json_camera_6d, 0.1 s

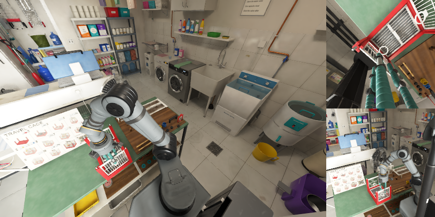R -308 306 665, 0 75 66, -66 -49 56, 44. Base. Camera 847, 0 -75 -66
{"arm": {"position": [-0.308, 0.306, 0.665], "rotation": [-0.749, 0.436, -0.498, -0.662, -0.494, 0.563], "gripper": 0.044}, "base": [0.000, 0.000, 0.000]}

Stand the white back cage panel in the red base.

{"arm": {"position": [-0.308, 0.291, 0.653], "rotation": [-0.749, 0.436, -0.500, -0.663, -0.493, 0.563], "gripper": 0.041}, "base": [0.000, 0.000, 0.000]}
